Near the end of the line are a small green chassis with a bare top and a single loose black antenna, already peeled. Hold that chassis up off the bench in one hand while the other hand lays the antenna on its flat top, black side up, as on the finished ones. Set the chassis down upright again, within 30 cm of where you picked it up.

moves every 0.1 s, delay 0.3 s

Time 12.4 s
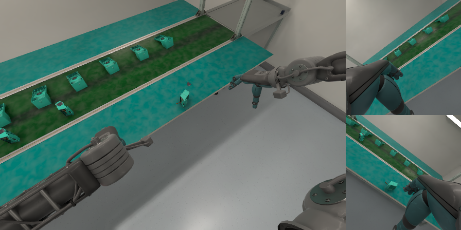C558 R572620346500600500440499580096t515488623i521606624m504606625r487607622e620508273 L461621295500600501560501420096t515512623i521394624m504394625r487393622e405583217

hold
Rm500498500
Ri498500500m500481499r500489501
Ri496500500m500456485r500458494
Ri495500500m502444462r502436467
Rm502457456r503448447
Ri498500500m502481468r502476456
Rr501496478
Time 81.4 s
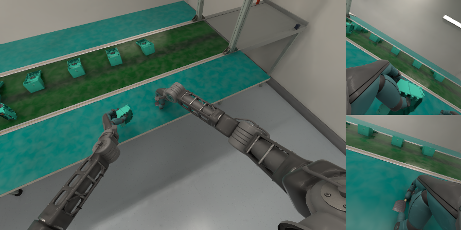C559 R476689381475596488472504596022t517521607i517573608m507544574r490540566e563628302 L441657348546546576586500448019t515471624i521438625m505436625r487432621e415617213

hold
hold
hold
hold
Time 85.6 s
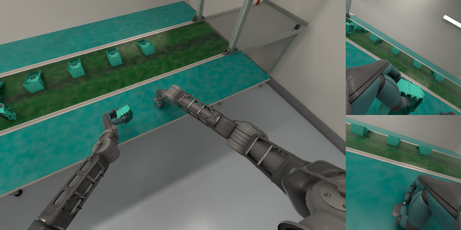C559 R476690382474596491474502597005t518534604i518563606m507544565r490541558e562629301 L441657348546546576586500448019t515471624i521438625m505436625r487432621e415617213

R502503497i500499501m500499504r500499504
R502501497i500501501m500499504
R501499498i500499501m500500503r500499503
R501497499t500498500i500501500m500500503r500500502
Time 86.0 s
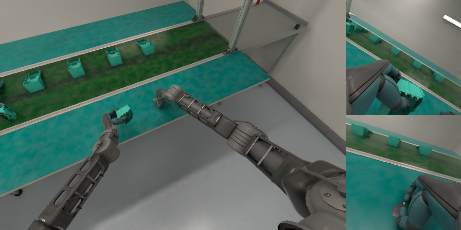C559 R476690381474596491474502597006t518532605i518563607m507544566r490541559e562629301 L441657348546546576586500448019t515471624i521438625m504436625r487432621e415617213

R500494500r500500502
R500491500t500498501i500502500m500500504r500500504
R500490500
R500492500
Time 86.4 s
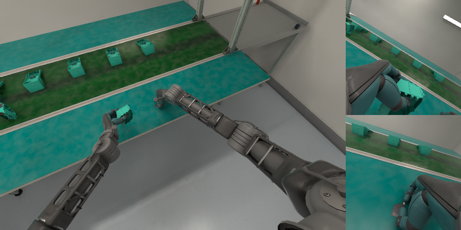C559 R476689381474596490474503597007t518531606i518563608m507544570r490540563e562629301 L441657348546546576586500448019t515471624i521438625m503436625r487432621e415617213

hold
hold
hold
Rt499505500i500495500
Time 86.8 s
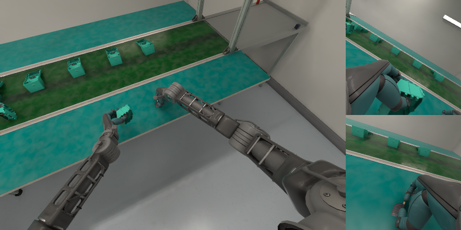C559 R476686381474596490474503597010t518529607i518565608m507544574r490540566e563629301 L441657348546546576586500448019t515471624i521438625m503436625r487432621e415617213

hold
Rt500505500i500495500
Ri500495500
Ri500495500
